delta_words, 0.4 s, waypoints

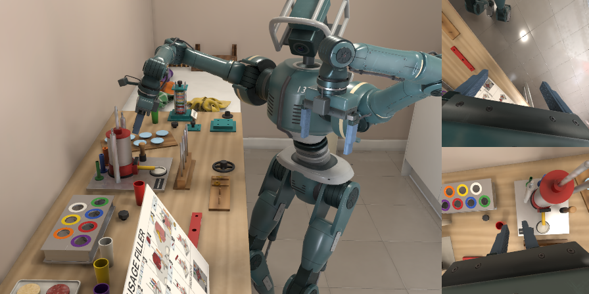R -273 582 1348, -34 94 -3, -11 -1 99, 28. L 247 437 946, 0 100 0, 68 0 -73, 110. Base. Camera 826, 0 43 90, 100 -1 0

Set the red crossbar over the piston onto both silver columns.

R right 52 down 41 near 64 tipaway 1 ccw 21 tipright 5 open 9 L down 1 B500500500
